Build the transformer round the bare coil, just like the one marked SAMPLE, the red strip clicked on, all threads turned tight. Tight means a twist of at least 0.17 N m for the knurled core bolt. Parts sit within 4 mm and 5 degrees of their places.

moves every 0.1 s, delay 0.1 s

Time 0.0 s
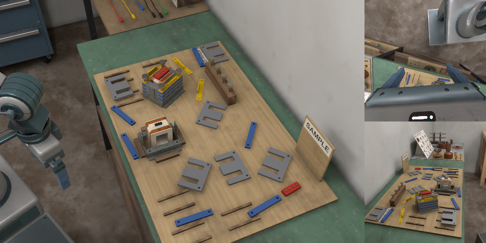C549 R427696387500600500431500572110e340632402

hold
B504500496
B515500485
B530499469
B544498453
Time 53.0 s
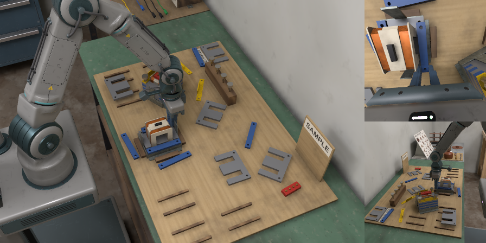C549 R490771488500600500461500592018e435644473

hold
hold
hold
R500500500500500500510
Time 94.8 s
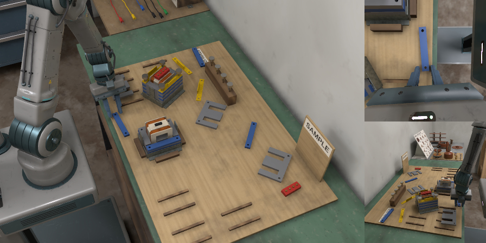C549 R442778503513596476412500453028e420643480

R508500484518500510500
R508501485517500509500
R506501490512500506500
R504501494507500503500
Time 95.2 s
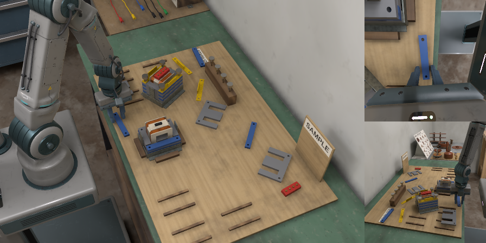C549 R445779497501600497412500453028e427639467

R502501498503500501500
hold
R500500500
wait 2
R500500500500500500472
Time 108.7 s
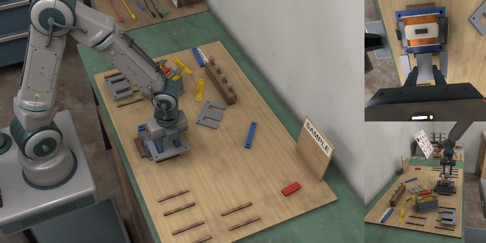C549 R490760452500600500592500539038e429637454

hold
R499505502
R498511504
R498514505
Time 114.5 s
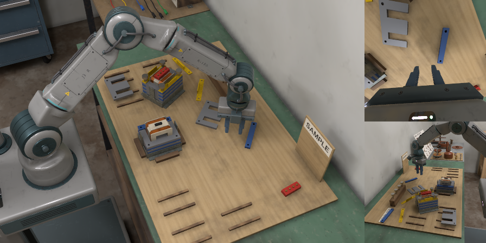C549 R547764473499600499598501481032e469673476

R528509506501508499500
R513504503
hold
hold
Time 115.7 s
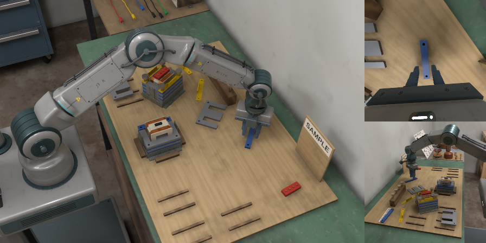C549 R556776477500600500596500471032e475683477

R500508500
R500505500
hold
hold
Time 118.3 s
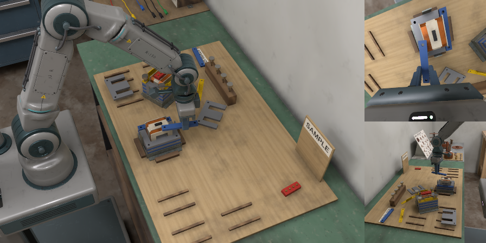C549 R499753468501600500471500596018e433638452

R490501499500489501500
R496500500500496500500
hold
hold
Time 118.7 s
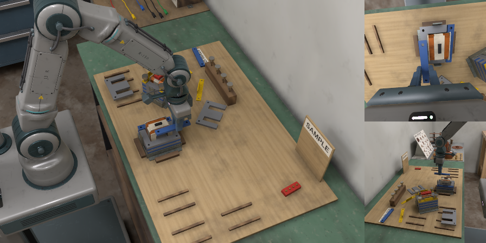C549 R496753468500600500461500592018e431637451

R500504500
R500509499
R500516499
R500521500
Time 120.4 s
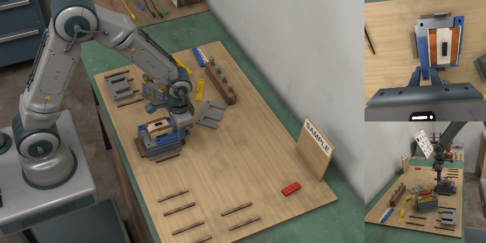C549 R500765469500600500461500592023e441642455

R516500507
R510499505
hold
hold
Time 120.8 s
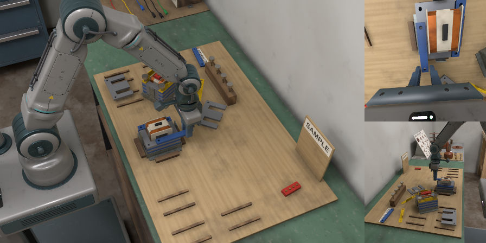C549 R504765472500600500461500592023e443643456

hold
R500500499500500500477
hold
hold
R500500500
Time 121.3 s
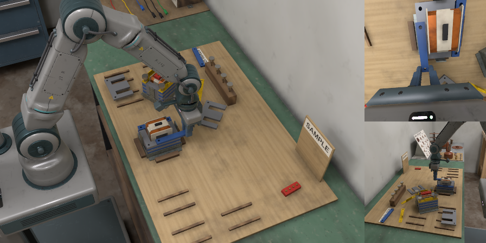C549 R504765471500600500461500592018e443643456

R498500499
R493500497
R488500495
R485500494
R485500494
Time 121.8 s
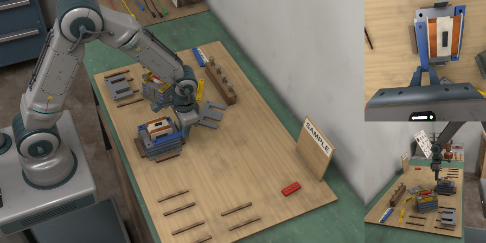C549 R500765470500600500461500592018e441642455

R487500495
R491500496
hold
hold
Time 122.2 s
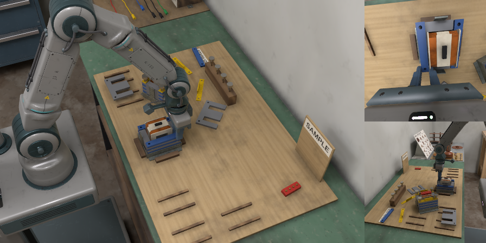C549 R496765468500600500461500592018e439640454

hold
R500500500500500500510
R500500500500500500505
hold
hold
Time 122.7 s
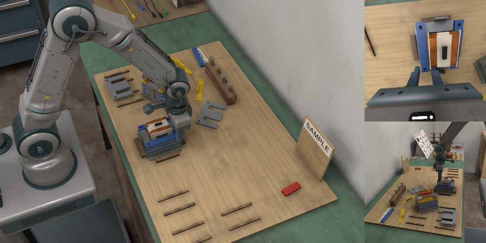C549 R496765468500600500461500592023e439640454

R500495500
R500486500
R500474501500499500500
R498463503500496500500
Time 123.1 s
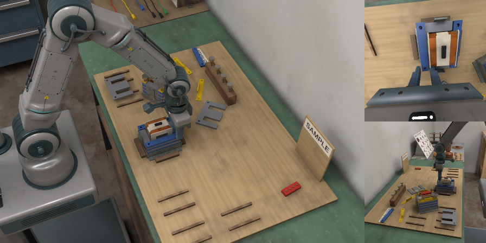C549 R496761468500600500461500592023e435639453

R493465509500488500500
R484477518500476500500
R476492528499463500524
R470502536499452500500
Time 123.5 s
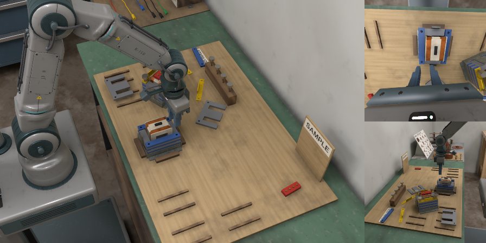C549 R492749473500600500441500581023e426635450

R466505540500446500500
R465506541500444500500
R464506541500444500500
R465506541500444500500
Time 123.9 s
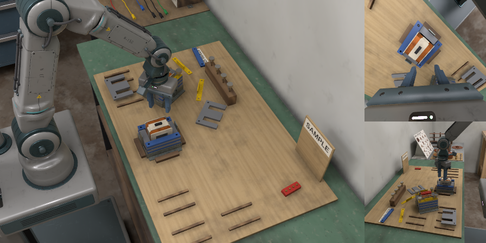C549 R479751489500600500402501518047e423635452

R465506541500444500500
R465508541500444500500
R465511541500445501500
R466514541501445501500
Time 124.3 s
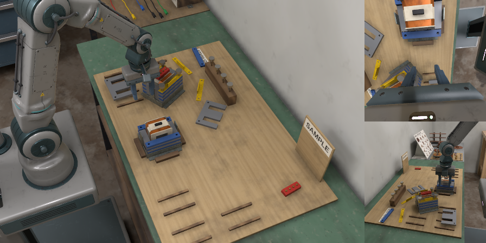C549 R464754506500600500418500443047e424636457

R465516541501444500500
R465516541501444500500e511510524
R466516540500446500500
R468515538500449500500
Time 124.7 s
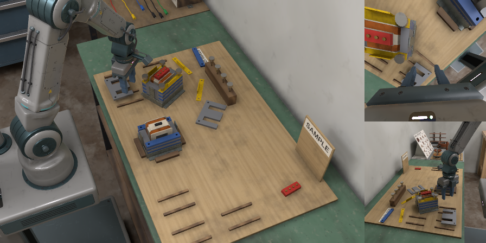C549 R450761523500600500482500402047e429640467

R474512531501458500500
R481508521501471500500
R490504511501484500500
R496502504
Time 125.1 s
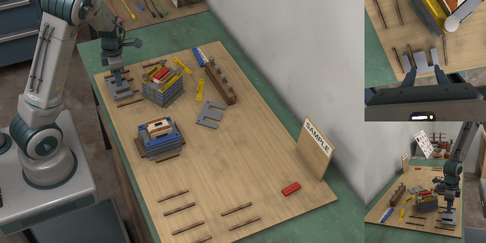C549 R441765534500600500534500406047e432643473

hold
hold
hold
R499508501500497500500
R499516503500494500500
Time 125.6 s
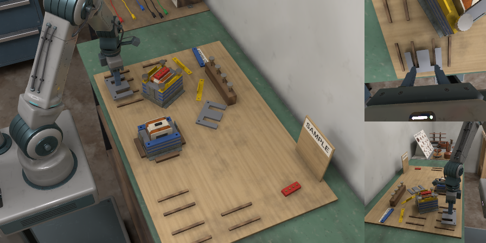C549 R440766535500600500536500407047e433644474

R499522503
R500521501500498500500
R499517499
R500512500
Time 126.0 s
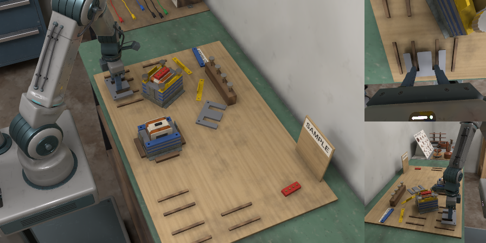C549 R440774535500600500542500409047e436648479

R500507500
R501504500
hold
hold
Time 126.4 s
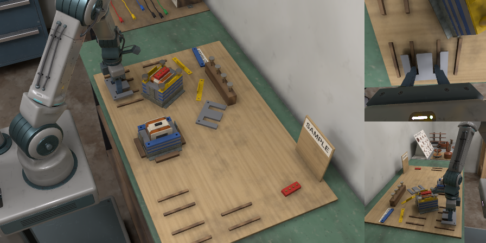C549 R440777536500600500542500409047e437649481

hold
R499500499500500500460
R499500499500500500460
R500500500500500500463
R500500500
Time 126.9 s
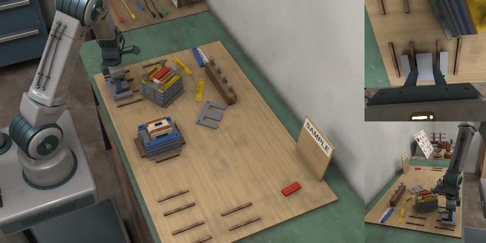C549 R440777535500600500542500409038e437649481

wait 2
R500493500
R501484499500501500500
R506472493500507500500
R511463486500515500500
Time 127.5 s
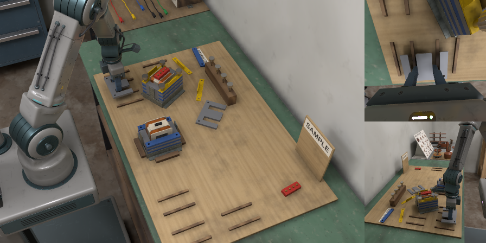C549 R440772535500600500538500408038e435646477

R516456479500522500500
R520454475500528500500
R524459470500533500500
R527468466500537500500
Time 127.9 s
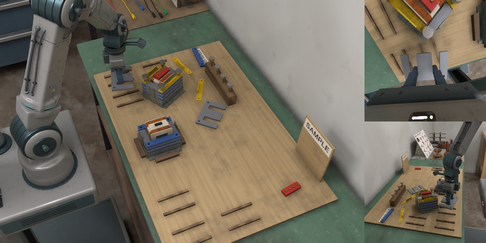C549 R448754525500600500502500400038e426637462

R530481461500542500500
R533493457499546500500
R535501455499549500500
R534504456500548500500
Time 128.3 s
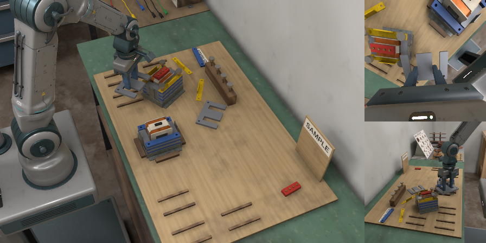C549 R461750508500600500443500418038e421634454

R530510461500543500500
R525516468500535500500
R517517478499524500500
R510511487500514500500
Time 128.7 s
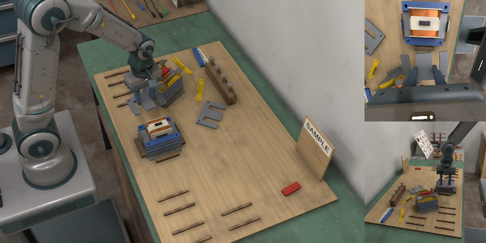C549 R471756495500600500410500456038e424635452

R504505494500506500500
hold
hold
hold
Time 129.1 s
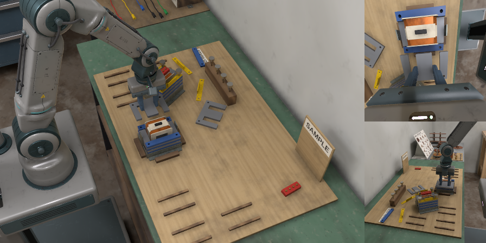C549 R472758493500600500408500461038e426635453

hold
R501505498499500500500
R502511496
R502514496
R501512496500500499500
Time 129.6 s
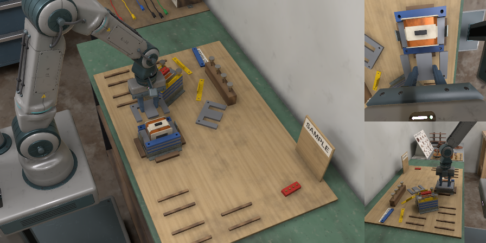C549 R473761492500600499408500461038e429637454

R501507496
R502504494
R504501492
R504500490
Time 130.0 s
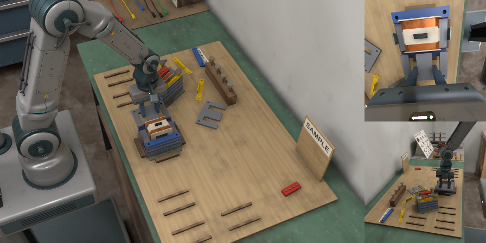C549 R474764490501600499408500461038e430637454

R505499488
R506499486
R506500486
R505500488501500501500
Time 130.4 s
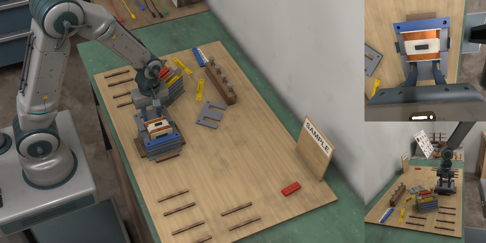C549 R476764485501600500408500461038e431637452

R503500492
R502499495500500500500
hold
hold
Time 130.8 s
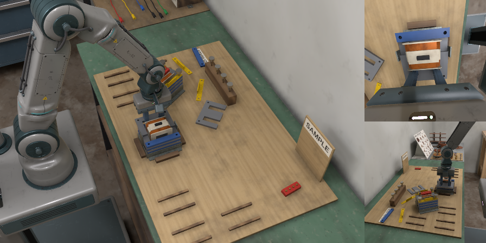C549 R477765482500600500408500461038e431637451

R500500500500500500510
R500500500500500500508
hold
hold
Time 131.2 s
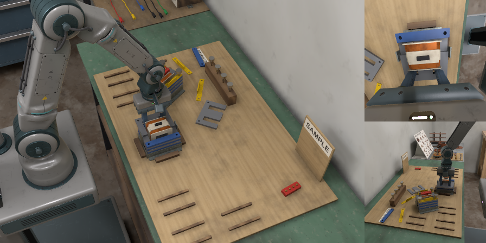C549 R477765482500600500408500461046e431637451

R500499500
R499493500
R498487503
R494487514
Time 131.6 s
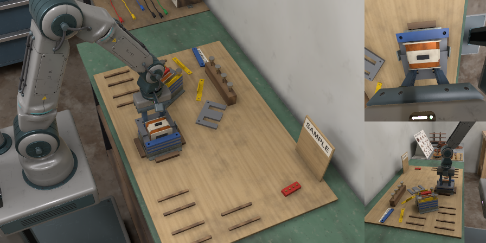C549 R477762483500600500408500461046e429636450

R490492526
R488499528
R490504523
R494510513
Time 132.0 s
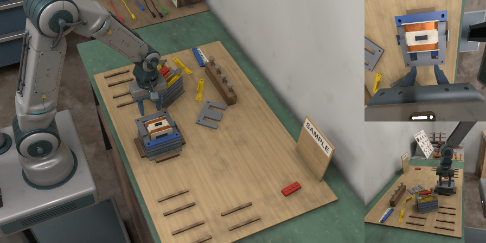C549 R473761492500600500408500461046e428636454

R498514506
R500514499
R502510496
R503505491
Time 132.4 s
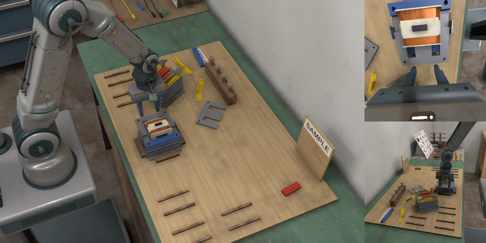C549 R473766493500600500408500461046e432638456

R505502488
R506500486
R506500485
R505500488
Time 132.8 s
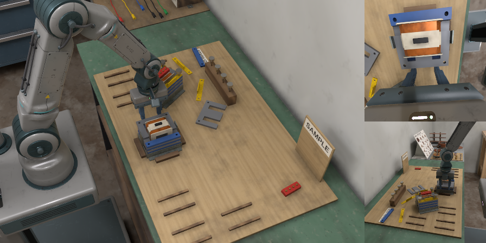C549 R475766488500600500408500461046e433638454

R504500491
R502500495
R501500497
hold
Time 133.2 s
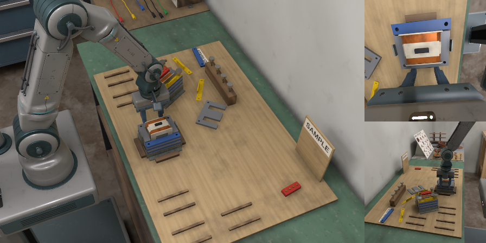C549 R476766486500600500408500461046e433638453

hold
R499493503
R498486507500501500486
R501480513500507500500
R506479517500516500500
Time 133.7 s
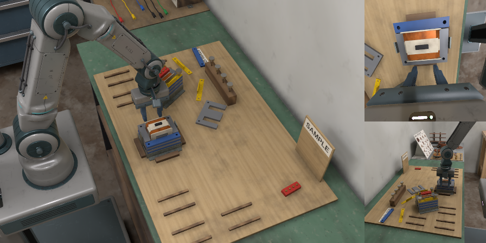C549 R475762488500600500407500464032e429636452

R513480528500530501500
R519480539501542501500
R523482548501550501500
R524483551500554501500e510511531
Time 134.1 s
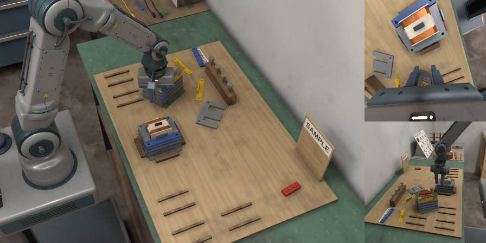C549 R482754503500600501401500516032e431638458

R524487552500556501500
R525491553501556501500
R526496552501556501500
R526499551501556501500
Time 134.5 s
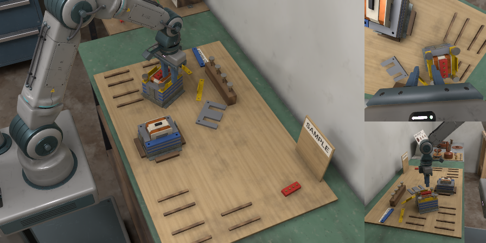C549 R492749524499600501441499581032e436645473

R525503552500556501500
R525506552500556501500
R525513552501556501500
R525519551501556501500
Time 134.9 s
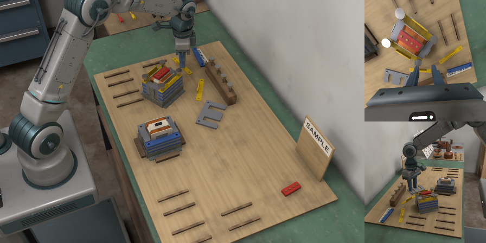C549 R502752545499600502516499599032e442658490

R526524551501557502500
R526527551500556502500
R525528547500552502500
R522526542501546501500
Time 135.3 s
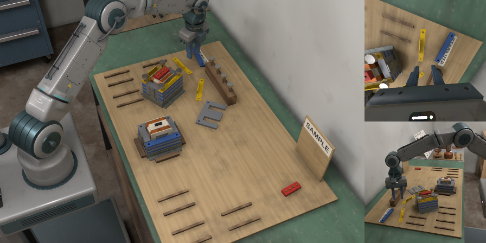C549 R512762565498600502580500560032e449682507

R517519530501535500500
R511512519501522500500
R506505509501511500500
hold
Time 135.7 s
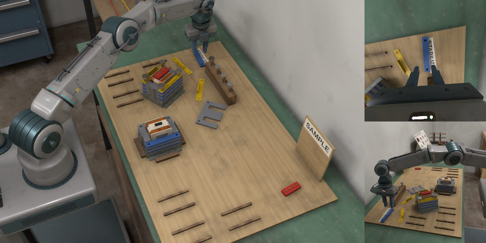C549 R516768575499600503596500529032e455699511

hold
hold
hold
R500508503500499500500
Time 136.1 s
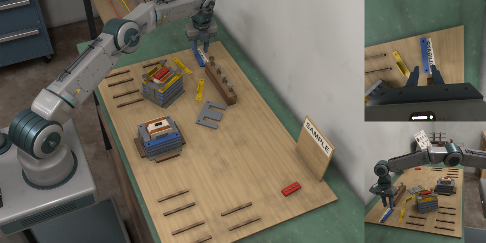C549 R516768575499600503596500528032e455699511

R499516507
R499523506500499500500
R500521502
R500517499
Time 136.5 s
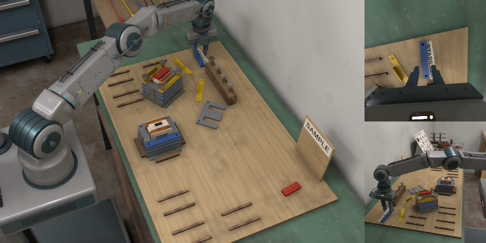C549 R516775577499600503596500530032e456704512

R500513500
R500508501
R500503500
R500501499
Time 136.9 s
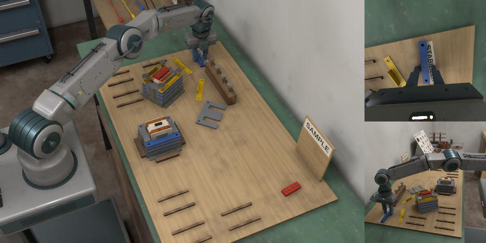C549 R516779577499600503596500530032e456706513

hold
hold
R500500500500500500468
hold
hold
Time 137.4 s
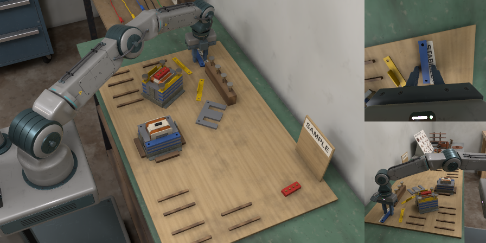C549 R516779577499600503596500530018e456706513

hold
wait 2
R500491500
R500481498500499500500
R497467489500494500500
